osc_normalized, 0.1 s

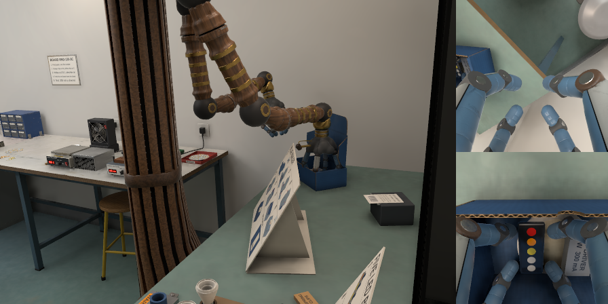R 597 53 36, 0 0 -100, 58 82 0, 67, tips 0 -44 178, 44 -1 178, 0 43 177, -43 -1 178. L 486 385 167, 16 -32 -93, -78 53 -32, 49, tips 0 35 179, 34 0 179, 0 -34 179, -35 0 179. Base. Camera 36 -1544 629, 9 96 -27, 99 -11 -5

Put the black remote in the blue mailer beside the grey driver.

[0.000, 0.000, 0.044, 0.000, 0.000, 0.000, 0.31, 0.000, 0.000, 0.000, 0.000, 0.000, 0.000, 0.000, 0.000, 0.000, 0.000, 0.000, 0.000, 0.000, 0.000, 0.000, 0.000, 0.000, 0.000, 0.49, 0.000, 0.000, 0.000, 0.000, 0.000, 0.000, 0.000, 0.000, 0.000, 0.000, 0.000, 0.000, 0.000, 0.000, 0.000]
